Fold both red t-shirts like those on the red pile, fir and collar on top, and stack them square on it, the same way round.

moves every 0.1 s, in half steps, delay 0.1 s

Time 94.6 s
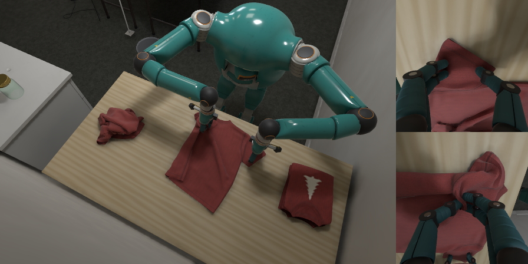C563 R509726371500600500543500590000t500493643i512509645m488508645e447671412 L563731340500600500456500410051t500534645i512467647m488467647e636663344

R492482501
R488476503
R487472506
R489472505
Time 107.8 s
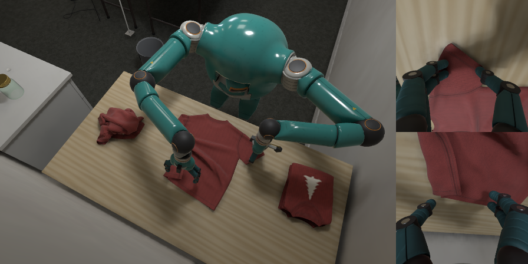C563 R485718313493599485594501467101t500440646i512558647m488558647e449668385 L563731341500600500456500410050t500534645i512467646m488467646e636660333

R515540495497522497500t500497500 L500502500
R512538497498518496500
R510530498499514498500 L500502500
R508522499499510498500
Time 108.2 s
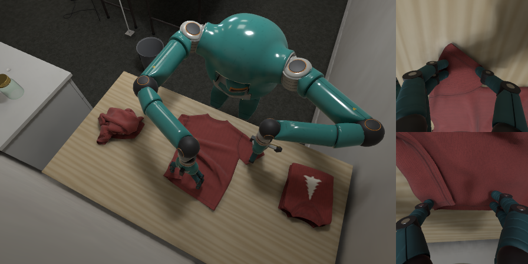C563 R488727312493598484588499452109t500436646i512562647m488562647e451672383 L563731341500600500456500410050t500534645i512467646m488467646e636660333

R502512499 Lt500501500
R500504500500502500500
R500502500 Li500499501
Lm500500501
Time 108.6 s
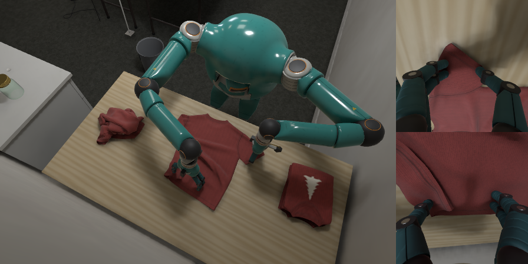C563 R489730312492598484585498448109t500436646i512562647m488562647e452674383 L563731341500600500456500410050t500534645i512467646m488467646e636660333

Rt500501500
hold
R500504500
hold
R499504498
R498504495 Lm500499500
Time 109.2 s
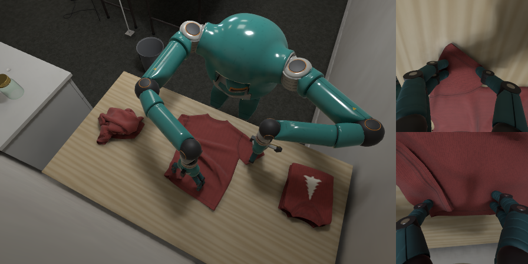C563 R489730312492598484585499448109t500436645i512562647m488562647e452674383 L563731341500600500456501410051t500535645i512467647m488467647e636660333

R496504491500498500500
R492502488498496501500i500501500 Li500499500
R490502483498496501500
R488504477496496502500e508494494 Lm500499500
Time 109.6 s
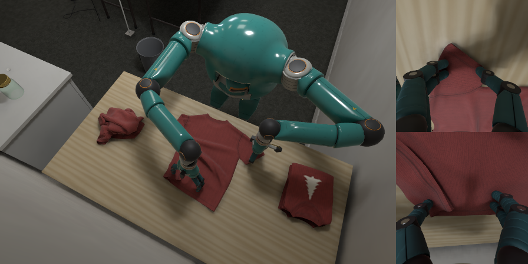C563 R488730311492598484586499449110t500436645i512563647m488562647e453674382 L563731341500600500456501410051t500535645i512467647m488467647e636660333

R488504477496494502500
R487504475496494502500t500502501
R487504475498494501500 Lt500499500
R487504475498494501500i500499500
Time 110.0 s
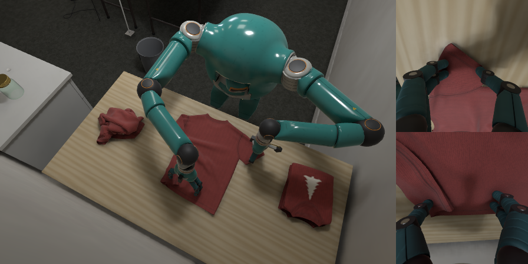C563 R486730306491598482588499452110t500436645i512564647m488562647e455673381 L563731341500600500456500410051t500535645i512467647m488467647e636660333

R487504475497494503500t500501500
R487504475497494503500 Lm500499500
R485504476496494502500i500498500
R485504476496494502500
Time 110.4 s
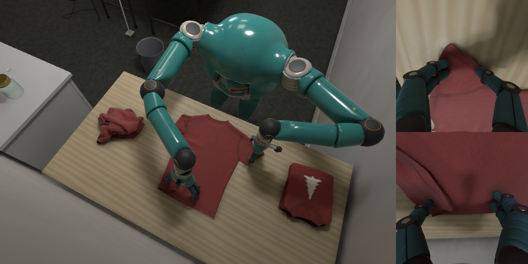C563 R483730300490598480590500456109t500437646i512564646m488562647e458674380 L563731341500600500456500410050t500534645i512467647m488467647e636660333

R487504480
R490504483499496503500i500497501 Lt500501500m500499500
R492504488t500499500 Li500498500
R494504492
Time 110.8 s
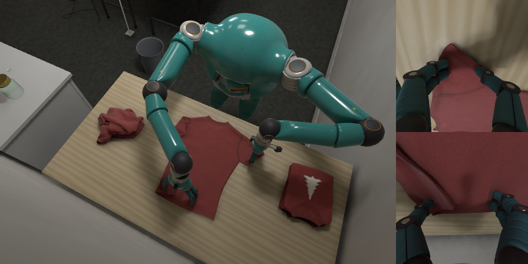C563 R481730297490597479591500459109t500437646i512564646m488562647e460674379 L563731341500600500456500410050t500534645i512467647m488467646e636660333

hold
Ri500496501
Lm500498500
Lt500499500
R497502499i500495502
R496496500
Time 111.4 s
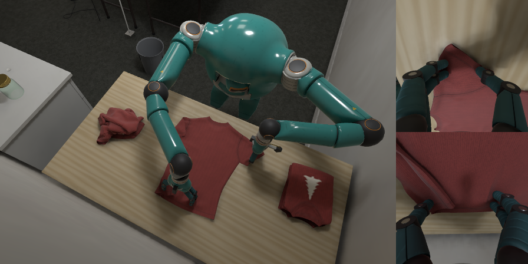C563 R481730296490597479592500460110t500436646i512564646m488562647e461674378 L563731341500600500456500410051t500535645i512467646m488467646e636660333

R496488502t500502500i500495501m500498500
R497472508t500504501
R499458513502500499500t500509502i500495501m500495501
R498450521505500498500t500512501i500492501m500492501
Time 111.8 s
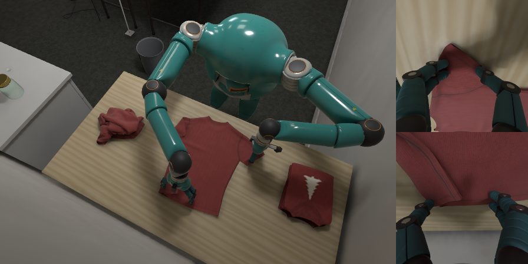C563 R480725297490597479591501459104t500439646i512559647m488560647e459672379 L563731341500600500456501410051t500534645i512466646m488466646e636660333

R497450528505500498500t500507500i500495500m500495500
R497456537505498498500t500498499i500500499m500499499e471472517 Lm500499501
R494462546505496498500t500494499i500503499m500502499e463474521
R495466557506494499500t500501500i500498500m500498500 Li500499501m500500501
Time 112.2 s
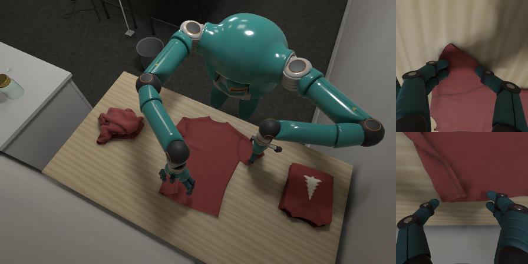C563 R479714306492598483592501461095t500444646i512555647m488556647e452665383 L563731341500600500456500410051t500534645i512466646m488466647e636660333

R497468567508494499500t500504499i500497499m500496499 Lt500500501
R498470573507494497500
R496474579507496497500t500503499i500497499m500496499
R497478582507496497500t500502500i500496500m500496500
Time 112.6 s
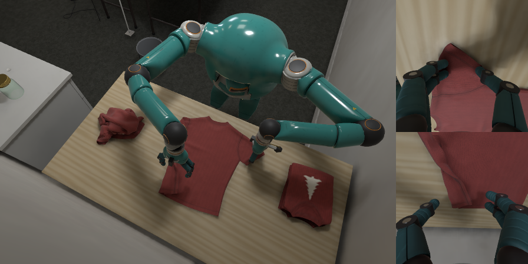C563 R478708319494599486594501465087t500448646i512552647m488552646e444663388 L563731341500600501456501410051t500534646i512466647m488466647e636660333

R500480583507494497500t500502500i500495500m500495500e457484541
R503486580508494499500t500502500 Li500500499
R504490577506494499500t500503500i500495500m500495500 Lt500501500
R507496574505494498500t500503500 Lt500501499m500500499
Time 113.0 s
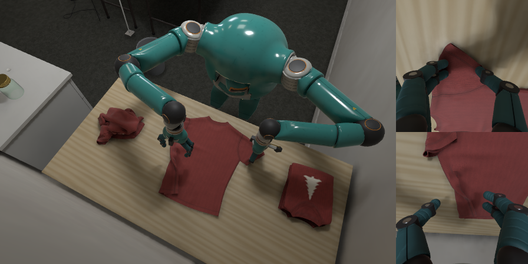C563 R479704340495599491595502469079t500450645i512546646m488546646e433660399 L563731341500600500456500410051t500534646i512467646m488466647e636660333

R508498571507494497500t500503500i500495500m500494500
R509502568509492496500t500503500i500496500 Lt500500499
R511502565507492497500t500507500i500495500m500495500 Li500500501
R511504565505492498500t500504500i500496500m500496500
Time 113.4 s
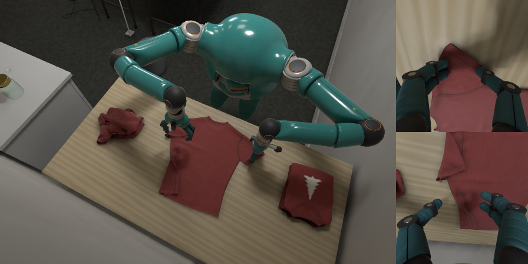C563 R480704353498600495596501474071t500454645i512542646m488541646e428660405 L563731341500600500456501410051t500535645i512467646m488466646e636660333

R513506564507492497500t500505500i500495500m500495500
R513508558507492497500t500505500e489496520
R510510548505494498500t500505500i500497500e492496517
R508508533504496498500t500501500i500499500e494498511
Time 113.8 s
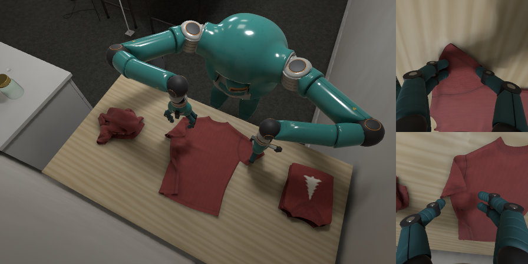C563 R483706367500600499598500480059t500460645i512537646m488537646e424660410 L563731341500600500456501410051t500535645i512467647m488466646e636660333

R506504519t500504500i500495500m500496500
R504502509502498499500t500502500i500499500m500499500
Rt500506500i500496500m500496500
Rt500501500i500501500m500501500 Lm500500501
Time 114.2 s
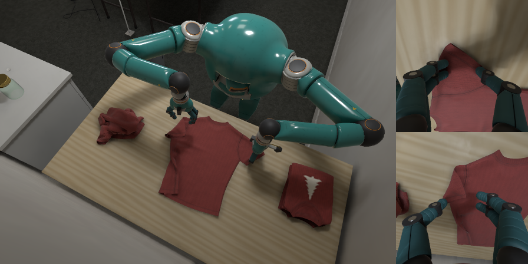C563 R484707371500600500598500481054t500464645i512534647m488534646e423660412 L563731341500600501456501410051t500535645i512467647m488466646e636660333

R499500498t500499500
Rt500498500
R497502499
R497506497500496500500t500501500i500499500m500499500
R494514496500492500500t500501500i500499500 Li500499500
R493520494500490500500t500502500i500498500m500498500
